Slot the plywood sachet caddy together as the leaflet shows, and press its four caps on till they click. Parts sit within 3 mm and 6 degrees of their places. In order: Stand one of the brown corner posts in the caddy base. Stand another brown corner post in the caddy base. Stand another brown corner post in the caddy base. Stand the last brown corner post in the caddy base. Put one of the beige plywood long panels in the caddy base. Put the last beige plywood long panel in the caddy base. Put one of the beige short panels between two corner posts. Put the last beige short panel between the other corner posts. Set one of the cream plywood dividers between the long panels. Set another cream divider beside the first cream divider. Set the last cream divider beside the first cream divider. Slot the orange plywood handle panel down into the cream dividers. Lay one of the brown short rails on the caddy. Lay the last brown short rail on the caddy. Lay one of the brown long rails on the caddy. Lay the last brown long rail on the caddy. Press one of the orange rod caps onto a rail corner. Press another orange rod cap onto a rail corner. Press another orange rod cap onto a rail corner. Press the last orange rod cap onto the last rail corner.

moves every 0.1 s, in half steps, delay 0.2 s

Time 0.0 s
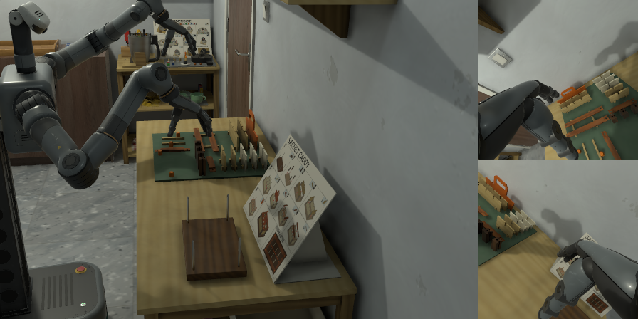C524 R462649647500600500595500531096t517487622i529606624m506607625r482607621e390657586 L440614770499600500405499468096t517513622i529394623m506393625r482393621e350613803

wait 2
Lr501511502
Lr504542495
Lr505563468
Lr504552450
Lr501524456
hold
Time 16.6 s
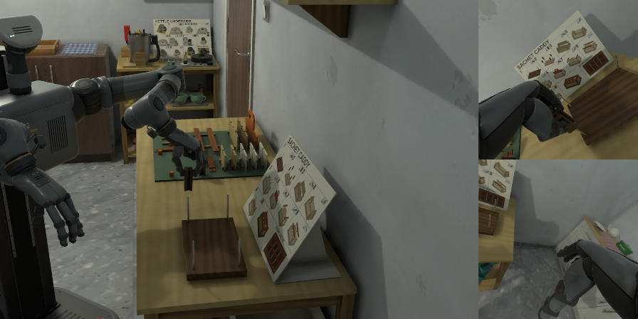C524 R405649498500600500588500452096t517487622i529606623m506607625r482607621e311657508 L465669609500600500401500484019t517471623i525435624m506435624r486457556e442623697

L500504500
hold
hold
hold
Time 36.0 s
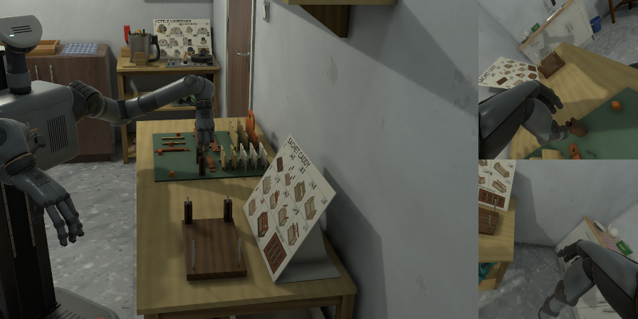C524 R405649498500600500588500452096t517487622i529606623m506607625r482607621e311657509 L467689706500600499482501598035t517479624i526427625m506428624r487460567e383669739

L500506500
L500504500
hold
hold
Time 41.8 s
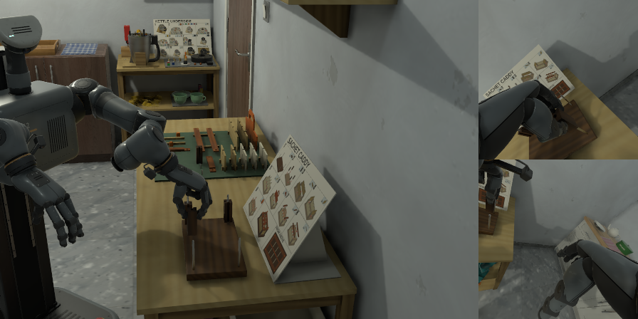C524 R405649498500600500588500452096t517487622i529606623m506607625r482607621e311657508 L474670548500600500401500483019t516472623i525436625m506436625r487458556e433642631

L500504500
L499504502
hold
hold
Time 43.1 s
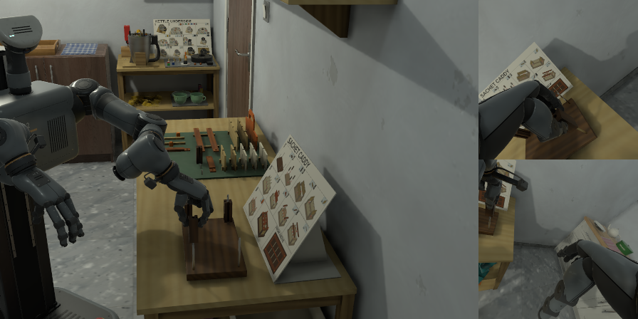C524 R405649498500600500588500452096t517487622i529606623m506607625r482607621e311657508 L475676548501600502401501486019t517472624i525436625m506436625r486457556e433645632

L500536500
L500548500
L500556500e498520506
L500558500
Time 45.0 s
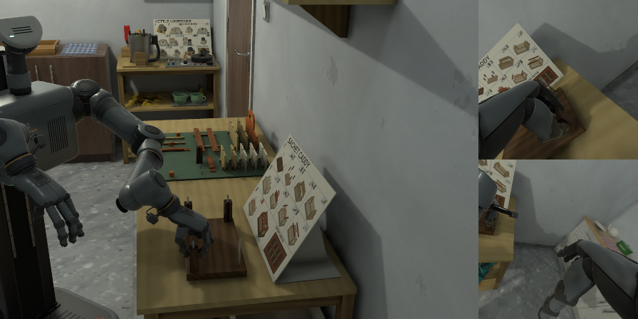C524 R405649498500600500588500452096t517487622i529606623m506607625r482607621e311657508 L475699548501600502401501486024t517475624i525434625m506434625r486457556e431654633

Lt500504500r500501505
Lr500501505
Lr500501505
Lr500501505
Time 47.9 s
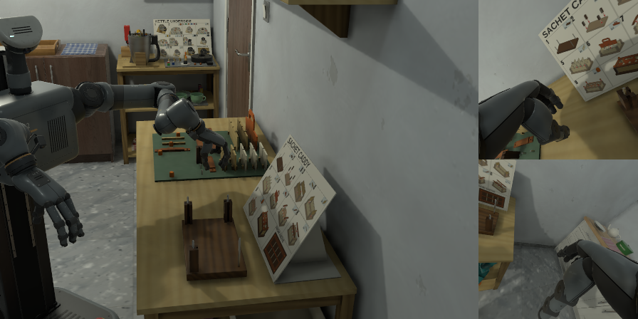C524 R405649498500600500588500452096t517487622i529606623m506607625r482607621e311657509 L482679653495599509415501447036t517479624i526427625m506428625r487460566e428634721

L491506609509442511500
L489506608506442513500
L487508609506442513500
L484508613506442513500
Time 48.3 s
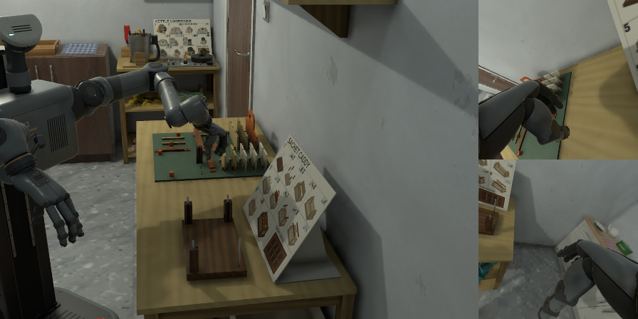C524 R405649498500600500588500452096t517487622i529606623m506607625r482607621e311657509 L480680677483598512445500417036t517479624i526427625m506428625r487460566e422624727

L482510616504444514500
L479512621502444513500
L474516624502446513500
L470520627500452513500
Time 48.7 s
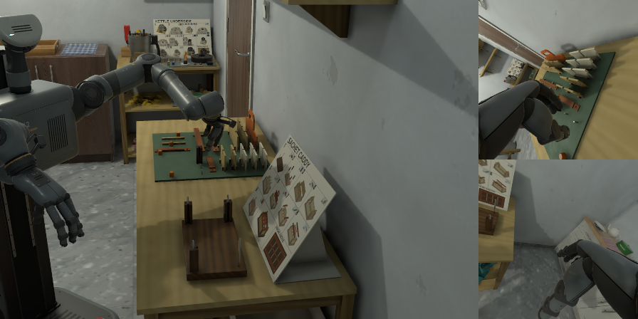C524 R405649498500600500588500452096t517487622i529606623m506607625r482607621e311657509 L475682702470595504485500401036t517479624i526427625m506428625r487460566e415616731

L470526616499464508500
L472530598501480504500
L478532566
L487534532
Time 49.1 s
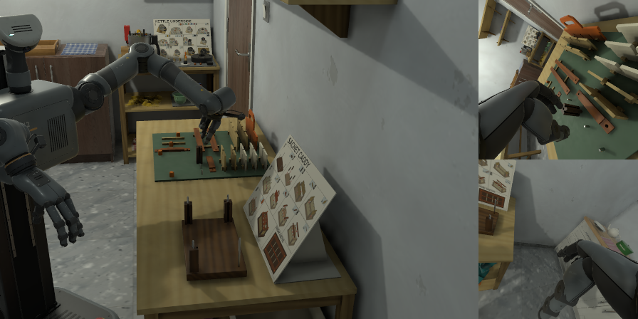C524 R405649498500600500588500452096t517487622i529606623m506607625r482607621e311657509 L469687728463593493517499401036t517479624i526427625m506428625r487460566e409609732

L497528509
L500518500
L501510498
hold
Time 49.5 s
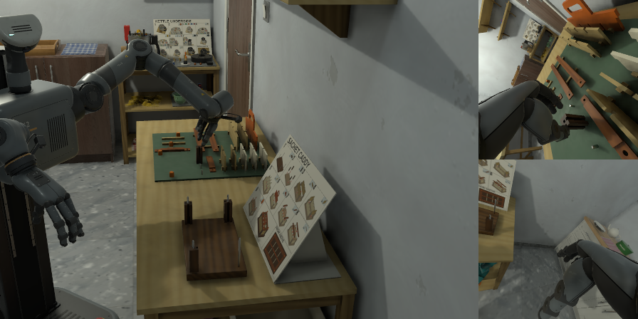C524 R405649498500600500588500452096t517487622i529606623m506607625r482607621e311657509 L466693734463593493518500402036t517479624i526427625m506428625r487460566e408609733

hold
L500500500
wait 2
L491516501
L484530503
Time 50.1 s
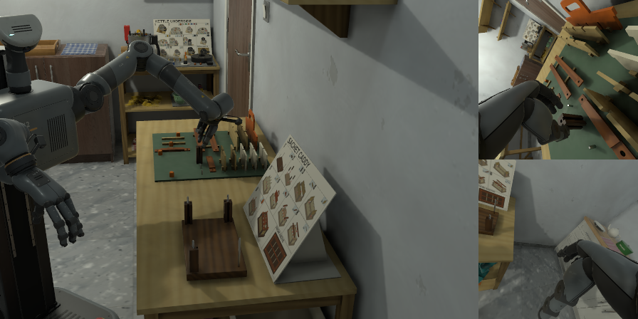C524 R405649498500600500588500452096t517487622i529606623m506607625r482607621e311657509 L466694734463593493518500402036t517479624i526427625m506428625r487460566e409610733

L484534503
L487528500
L492518497
L496508499
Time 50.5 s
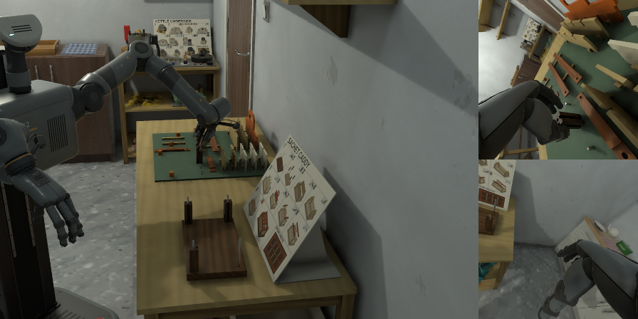C524 R405649498500600500588500452096t517487622i529606623m506607625r482607621e311657509 L464700734463593493518500402036t517479624i526427625m506428625r487460566e409610733

hold
hold
hold
Lt500494500i499506500m500505500
hold
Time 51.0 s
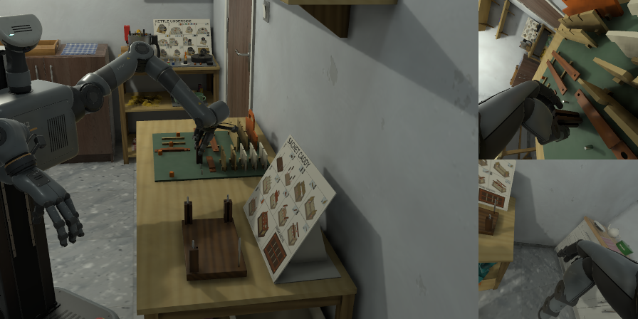C524 R405649498500600500588500452096t517487622i529606623m506607625r482607621e311657509 L463701734463593493518500402036t517479624i526427625m506428625r487460566e409611733

Lt500494500i499506500m500506500
Lt500495500i499506500m500506500
Lt500496500i499506500m500506500
Lt500500499i500502500m500506500
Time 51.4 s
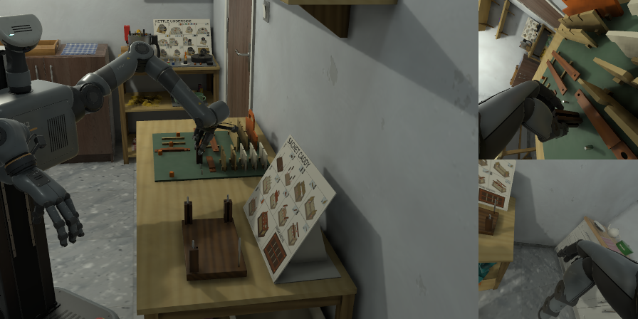C524 R405649498500600500588500452096t517487622i529606623m506607625r482607621e311657509 L463701734463593493518500402022t517473624i525434625m506434625r487460566e409610733

Lt500496499i500503499m500501499
Lt501490497i500504498m500502498r500500498
Lt501484496i499507498m500504497r500500497
Lm500505498
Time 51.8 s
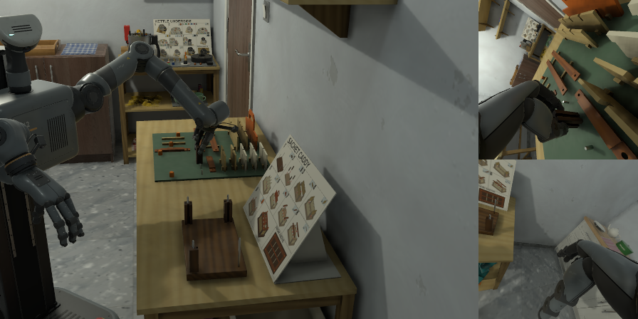C524 R405649498500600500588500452096t517487622i529606623m506607625r482607621e311657509 L463701734463593493518500402020t517473624i525436625m506436625r487460566e409610733

L500494500m500506498r500500497
L500480500t501487497r500500497
L500462500
L498444499r500500497
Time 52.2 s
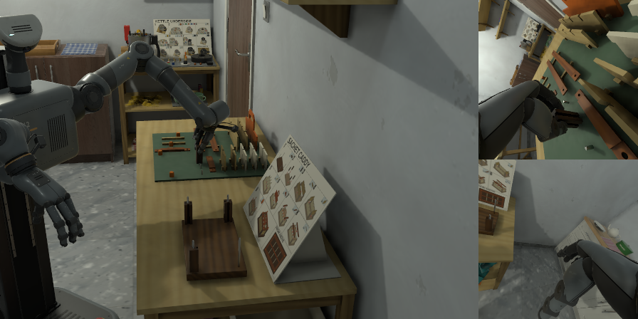C524 R405649498500600500588500452096t517487622i529606623m506607625r482607621e311657509 L463700734463593493518500402019t517471623i525436625m506436624r487459562e408609733

L497436476500506500500
L496434435500516500500
L497442400500530500500t502487497r500499498
L498452379500544500500
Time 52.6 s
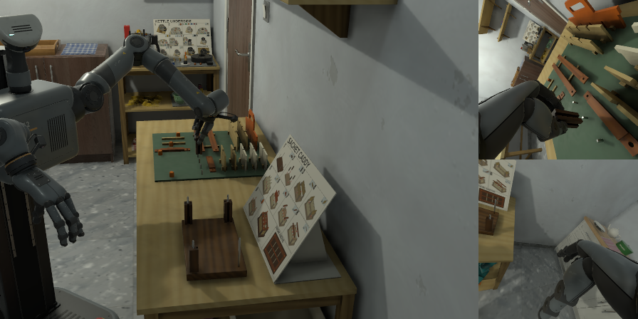C524 R405649498500600500588500452096t517487622i529606623m506607625r482607621e311657509 L462687728463593495512500401019t516471623i525436625m506436625r487459559e405603732

L500464372502552501500
L504472373501556503500r500499499
L505480390499550502500
L506488420498540499500
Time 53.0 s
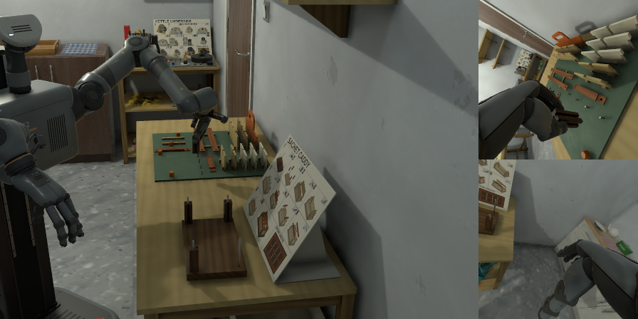C524 R404649498500600500588500452096t517487622i529606623m506607625r482607621e311657509 L463678702464593510475501403019t517471624i525436625m506436625r487458557e410609732

L505492441498532499500e526518485
L503492446499528502500e525502481
L506488432500536500500e532500475
L508486412500548500500e539504471
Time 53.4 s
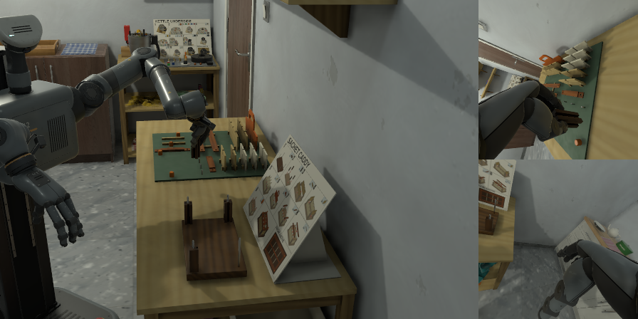C524 R405649498500600500588500452096t517487622i529606623m506607625r482607621e311657508 L464676687467593519451501413019t517471624i525436625m506436625r486458557e416614729

L510486400500556500500e545512465
L511486398498558499500
L512488401498558499500
L513488403500558500500
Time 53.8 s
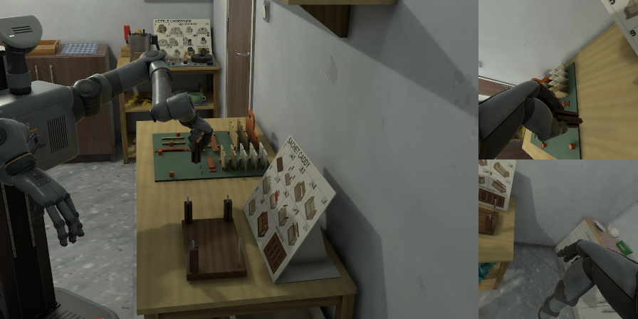C524 R405649498500600500588500452096t517487622i529606623m506607625r482607621e311657508 L466673667477592530421501438019t517471624i525436625m506436625r486458557e425617722

L515488404500558500500
L514490406498558499500
L516490406498560499500
L518490407498560499500e523506463
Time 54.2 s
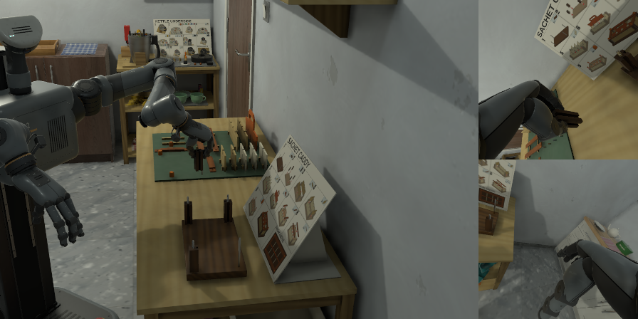C524 R405649498500600500588500452096t517487622i529606623m506607625r482607621e311657508 L470671647492592537403500478019t517471624i525436625m506436625r486458557e433621713

L520492408498558499500e521504463
L522492408498558499500e518506464
L524492409500558500500e518508466
L525492407498560499500e515504467
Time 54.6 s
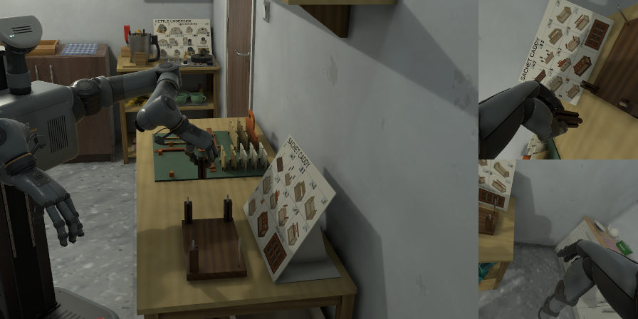C524 R405649498500600500588500452096t517487622i529606623m506607625r482607621e311657508 L475669626508592537402500522019t517471624i525436625m506436625r486458557e439623705

L527492406498560499500e515508467
L530492404498558499500e516512465
L535494402498558499500e515508461
L538494397497560501500
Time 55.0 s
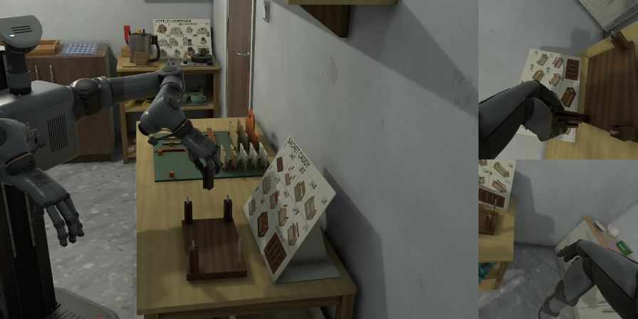C524 R405649498500600500588500452096t517487622i529606623m506607625r482607621e311657509 L481668605524592531421500562019t517471624i525436625m506436625r486458557e442624697

L542494394497560501500
L547494389498558499500
L552496387498556499500
L555498385497552501500
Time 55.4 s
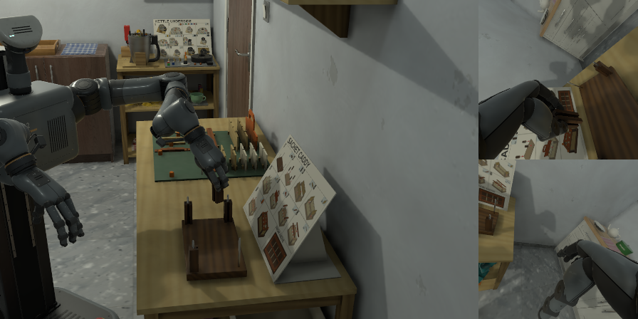C524 R405649498500600500588500452096t517487622i529606623m506607625r482607621e311657508 L490667581534592518456499590019t517471624i525436625m506436625r486458557e446626683

L554500394497540501500
L548504413496520499500
L535510438496506499500
L521518467
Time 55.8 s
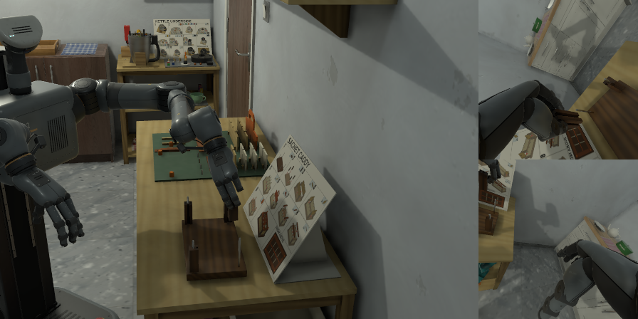C524 R405649498500600500588500452096t517487622i529606623m506607625r482607621e311657508 L501667558537593507483499599019t517471624i525436625m506436625r486458557e446628661

L513520487
L507518498
L504512501
L502508501
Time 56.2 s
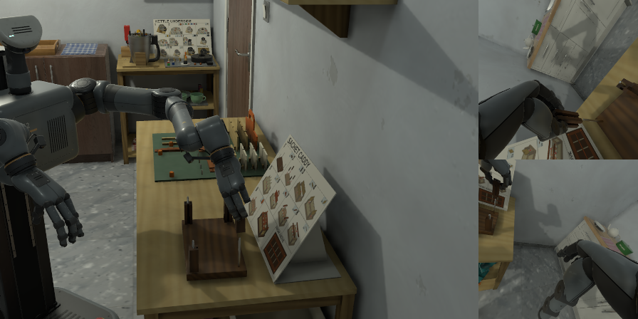C524 R405649498500600500588500452096t517487622i529606623m506607625r482607621e311657508 L504671553537593506484500599019t517471624i525436625m506436625r486458557e445630654

Li499508497m500505498
L499502502
L499502502
hold
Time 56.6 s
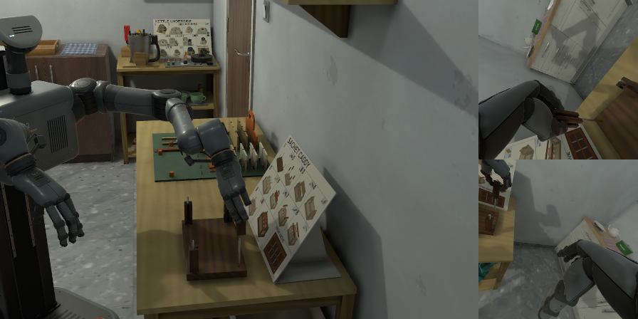C524 R405649498500600500588500452096t517487622i529606623m506607625r482607621e311657508 L504672553537593506484500599019t517471624i525436625m506436624r486458557e445631654

hold
hold
L500504500502502501500
L501510498502504501500
L501514498501504503500e500498494
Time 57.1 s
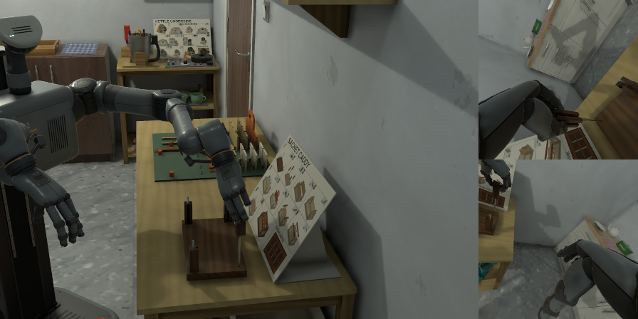C524 R405649498500600500588500452096t517487622i529606623m506607625r482607621e311657508 L504672553537593506484500599019t517471624i525436624m506436624r486458557e445631654

L501514498501504503500
L499512497
L498514499
L499518502
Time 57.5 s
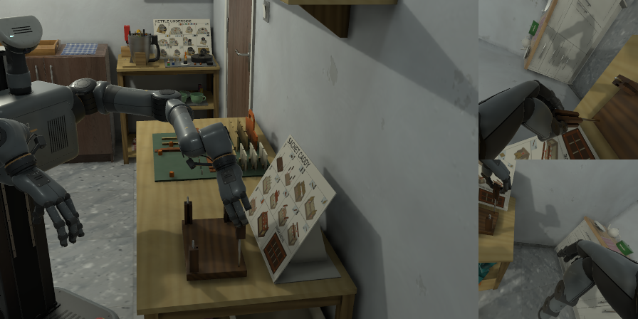C524 R405649498500600500588500452096t517487622i529606623m506607625r482607621e311657508 L504675553536593506487499599019t517471624i525436624m506436624r486458557e444631653

L500522500
L500536500
L500548500
L502556501
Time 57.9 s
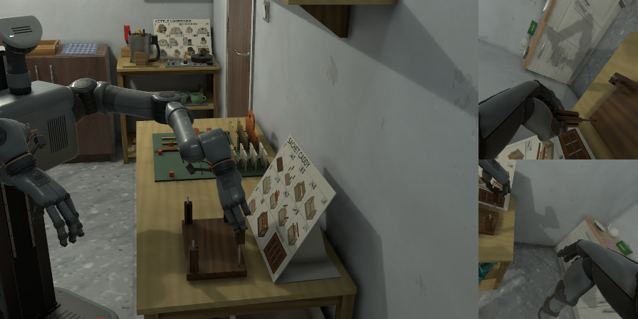C524 R405649498500600500588500452096t517487622i529606623m506607625r482607621e311657508 L504681553536593506487499599019t517471624i525436624m506436624r486458557e444634653

L502558501
L500556500
L499552502
L502536501
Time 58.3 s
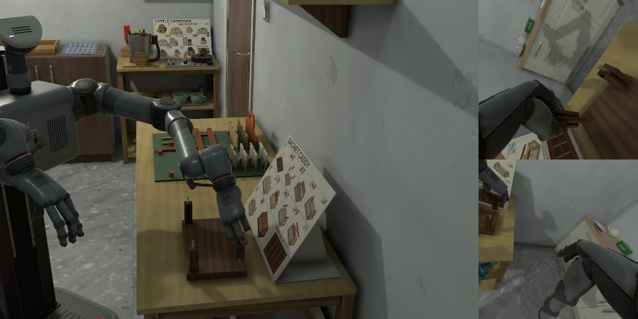C524 R404649498500600500588500452096t517487622i529606623m506607625r482607621e311657508 L504693553536593506487499599019t517471624i525436624m506436624r486458557e444640652

L500522500
L500510500
hold
hold
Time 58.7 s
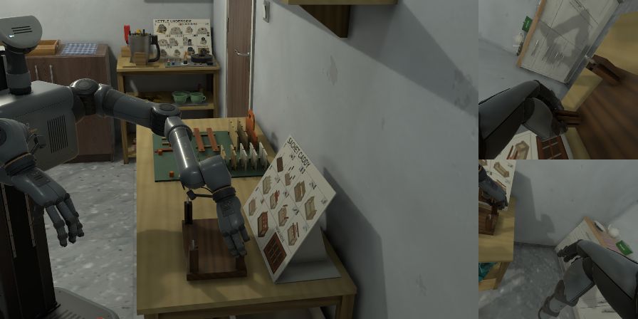C524 R404649498500600500588500452096t517487622i529606623m506607625r482607621e311657508 L504699553536593506487499599019t517471624i525436625m506436625r486458557e443643652

Lt502490498i500506499m500504499
Lt501497500i500502500m500501500
Lt500501500i500499500m500499500
Lt500501500m500499500
Lt500502500i500498500m500498500
Lt500502500i500498500m500497500
Lt500506500i501494500m500495500r500501501
Lt500504500i500495500m500495500r500501505
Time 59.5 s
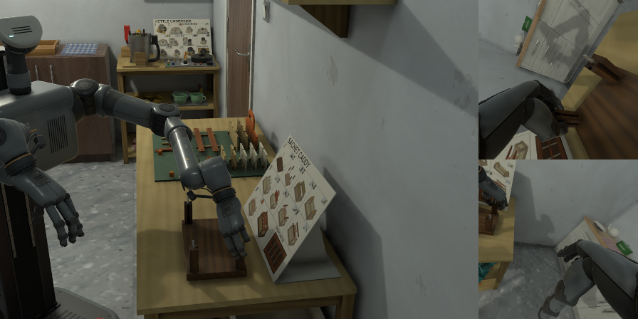C524 R405649498500600500588500452096t517487622i529606623m506607625r482607621e311657508 L504699553536593506487499599023t517474624i525434625m506434625r486458557e443643652

Lr500502506
L500500500r500502506
Lr500501505
hold
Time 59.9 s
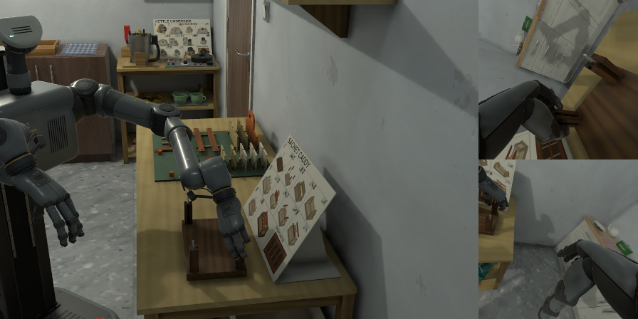C524 R405649498500600500588500452096t517487622i529606623m506607625r482607621e311657508 L504699553536593506487499599032t517478624i526429625m506429625r487460562e443643652

Lr500499502
hold
L500496500r500500501
L500486500
L500470500e503480503
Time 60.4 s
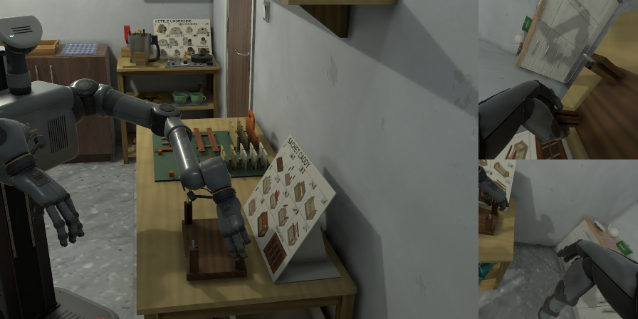C524 R405649498500600500588500452096t517487622i529606623m506607625r482607621e311657508 L504699553536593506487499599033t517478624i526429625m506429625r487460566e443643652

L499456502e507470504
L498448499
L499456502502500501500
L500466500
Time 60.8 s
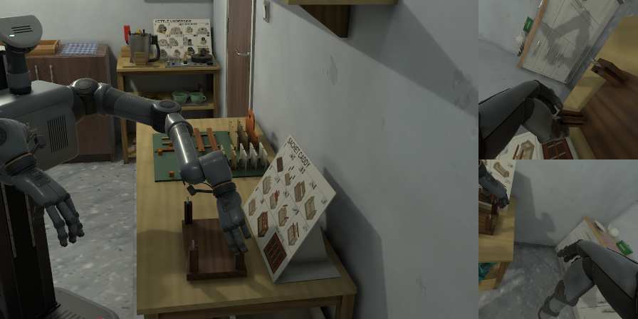C524 R405649498500600500588500452096t517487622i529606623m506607625r482607621e311657508 L504692553536593506487499599033t517478624i526429625m506429625r487460567e444638653

L500482500
hold
hold
hold
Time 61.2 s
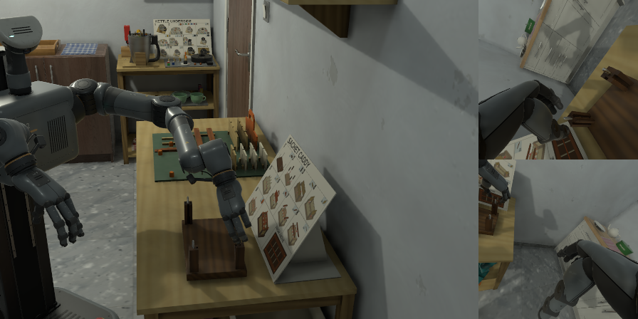C524 R405649498500600500588500452096t517487622i529606623m506607625r482607621e311657508 L504686553536593507487498599033t517478624i526429625m506429625r487460567e444636653

Le498514499
Le496530499
Le493542496
Le490548492
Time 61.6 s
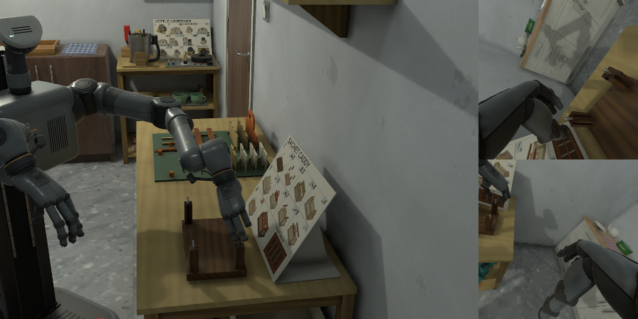C524 R405649498500600500588500452096t517487622i529606623m506607625r482607621e311657508 L504686553536593507487498599033t517478624i526429625m506429625r487460567e444639652

Le489544490
Le487540487
Le484540484
Le484534484
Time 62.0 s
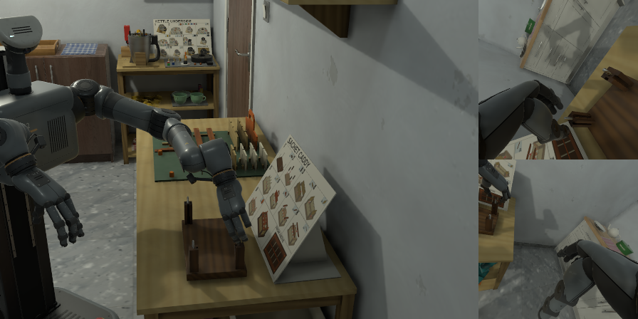C524 R405649498500600500588500452096t517487622i529606623m506607625r482607621e311657508 L504686553536593507487498599033t517478624i526429625m506429625r487460567e441648650

hold
hold
hold
L495488515
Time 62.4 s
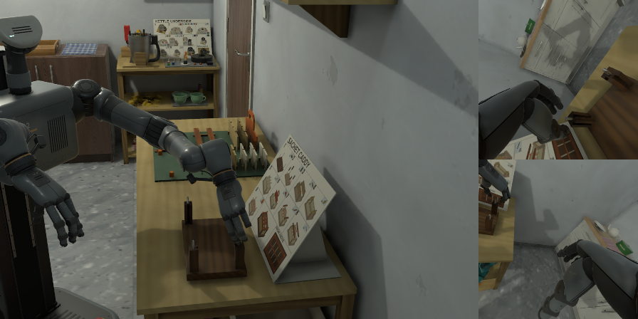C524 R405649498500600500588500452096t517487622i529606623m506607625r482607621e311657508 L504686553536593507487498599033t517478624i526429625m506429625r487460567e439652648

L489478534
L482476566
L478480592
L474484611
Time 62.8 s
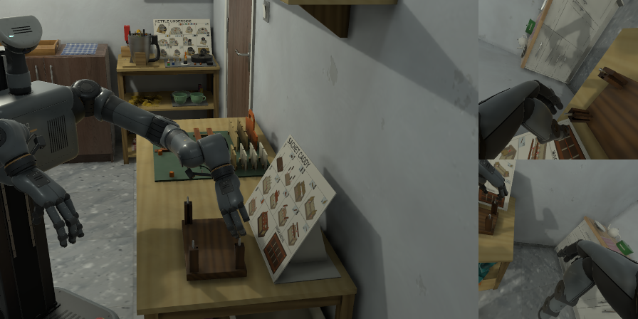C524 R404649497500600500588500452096t517487622i529606623m506607625r482607621e311657508 L502682560537593507487498599033t517478624i526429625m506429625r487460567e441654657

L472486623
L474490628
L476492629
L476494629
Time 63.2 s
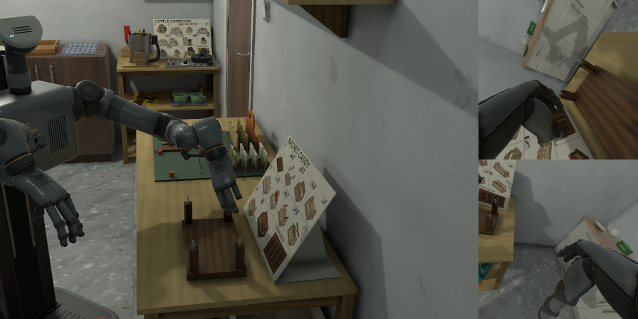C524 R405649498500600500588500452096t517487622i529606623m506607625r482607621e311657508 L496679586537593506487499599033t517478624i526429625m506429625r487460567e441660683

L478494630
L480496630
L484496632
L486498632
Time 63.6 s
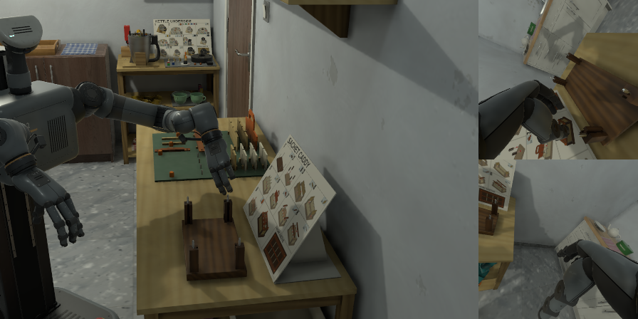C524 R405649498500600500588500452096t517487622i529606623m506607625r482607621e311657508 L492678614537593506487498599033t517478624i526429625m506429625r487460567e432659709

L486498630499498502500
L486498630499494504500
L488498631501488504500e419492568
L493500630500478506500
